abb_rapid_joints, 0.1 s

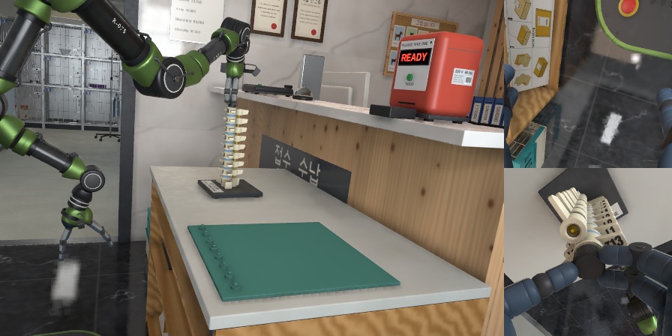R joints -36 50 74 18 -87 157, 611 209 1042, 0 0 -100, -43 -90 0, 16, tips 0 -17 126, 12 18 130, -12 15 131. L joints 4 -33 92 0 -85 0, 165 227 548, 24 2 -97, -97 -7 -24, 126, tips 0 75 145, 12 -74 147, -12 -74 147. Torso joints 583. Base. Camera 172 -1076 1118, 38 90 -21, 93 -36 9
T_ROB_R: MoveAbsJ [-36.3,49.6,73.5,17.5,-86.9,156.8], vmax, fine, tool0;
T_ROB_R: g_MoveTo 16.2;
T_ROB_R: Set_thumb [0.0,-16.9,126.3];
T_ROB_R: Set_index [11.5,17.7,130.4];
T_ROB_R: Set_middle [-11.5,15.3,130.5];
T_ROB_L: MoveAbsJ [3.8,-33.4,92.2,0.2,-84.6,0.4], vmax, fine, tool0;
T_ROB_L: g_MoveTo 126.1;
T_ROB_L: Set_thumb [0.0,75.2,145.4];
T_ROB_L: Set_index [11.5,-74.1,146.5];
T_ROB_L: Set_middle [-11.5,-74.1,146.5];
Set_torso [583.4];
Set_base [0.0,0.0,0.0];

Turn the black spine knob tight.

T_ROB_R: MoveAbsJ [-35.0,51.7,69.1,26.6,-90.9,142.6], vmax, fine, tool0;
T_ROB_R: g_MoveTo 1.2;
T_ROB_R: Set_thumb [0.0,-6.8,122.1];
T_ROB_R: Set_index [11.5,7.8,125.2];
T_ROB_R: Set_middle [-11.5,4.3,123.8];
Set_base [-0.2,-0.1,0.0];
